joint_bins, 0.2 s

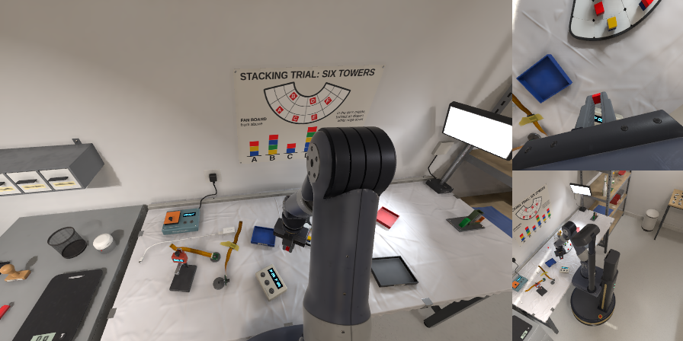R joints 5 33 111 1 36 28, 409 -31 82, 0 1 -100, -55 -83 -1, 14. Torso joints 470. Base. Head -8 38. Camera 27 142 758, 78 -11 -62, -14 -99 0

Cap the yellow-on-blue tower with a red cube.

149 137 108 130 139 107 0 128 128 128 128 128 128
